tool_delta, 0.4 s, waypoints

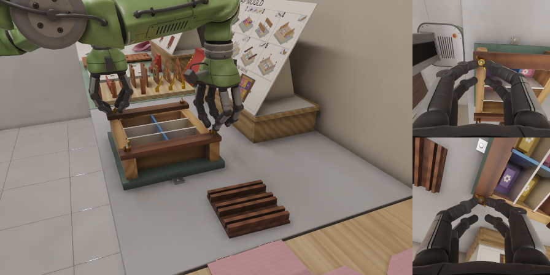R 24 299 670, 0 100 0, -71 0 71, 10, tips 19 -12 146, 18 14 146, -18 14 146, -18 -14 146. L -243 299 771, 0 100 0, 92 0 40, 10, tips 19 13 147, 18 -13 146, -18 -14 147, -18 14 147. Base. Camera 407, 0 45 89, 100 1 0

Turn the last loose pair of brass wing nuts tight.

R508515485500500388501t499498500i500500500m500500500r500499500 L508515484499500388502t500501500i500499501m500500500r500500500 B500500500
